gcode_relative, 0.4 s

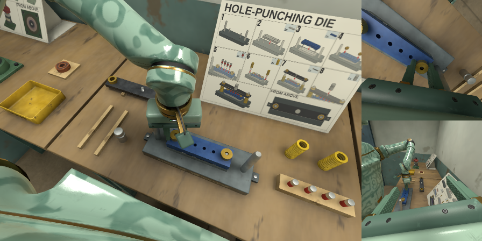R 453 -259 1231, 2 100 -9, 95 1 30, 110. L 336 121 934, -1 0 -100, -39 92 0, 27. Base. Camera 143 27 1331, 51 21 -84, 38 -92 0

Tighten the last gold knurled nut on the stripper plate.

T2 G91 G1 X-0.1 Y0.7 Z-0.4 A-0.5 B-0.4 C-46.7 S20.7
